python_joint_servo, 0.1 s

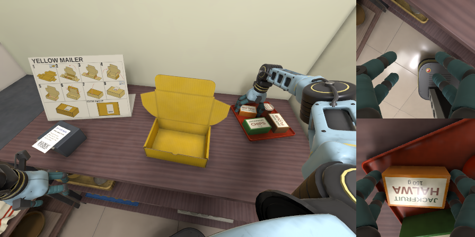R joints 82 63 -107 40 -69 71 -79, 481 -601 27, 5 7 -100, -60 -79 -8, 95, tips 18 -56 131, 19 56 131, -19 55 131, -19 -55 131. L joints 74 73 -83 130 -109 80 -32, 410 248 100, 21 0 -98, -1 -100 0, 53, tips 19 35 131, 19 -34 131, -19 -34 131, -19 34 131. Torso joints 675. Base. Camera 125 -34 574, 61 -28 -74, -42 -91 0
right.servo_j([1.433, 1.100, -1.870, 0.701, -1.196, 1.239, -1.385])
right.gripper.move(0.095)
right.move_thumb(0.018, -0.056, 0.131)
right.move_index(0.019, 0.056, 0.131)
right.move_middle(-0.019, 0.055, 0.131)
right.move_ring(-0.019, -0.055, 0.131)
left.servo_j([1.289, 1.273, -1.441, 2.277, -1.904, 1.403, -0.556])
left.gripper.move(0.053)
left.move_thumb(0.019, 0.035, 0.131)
left.move_index(0.019, -0.034, 0.131)
left.move_middle(-0.019, -0.034, 0.131)
left.move_ring(-0.019, 0.034, 0.131)
torso.move(0.675)
base.move(0.000, 0.000, 0.000)

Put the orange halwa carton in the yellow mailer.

right.servo_j([1.434, 1.100, -1.870, 0.702, -1.197, 1.237, -1.384])
right.gripper.move(0.087)
right.move_thumb(0.018, -0.051, 0.131)
right.move_index(0.019, 0.052, 0.131)
right.move_middle(-0.019, 0.051, 0.131)
right.move_ring(-0.019, -0.050, 0.131)
left.move_middle(-0.019, -0.035, 0.131)
left.move_ring(-0.019, 0.035, 0.131)
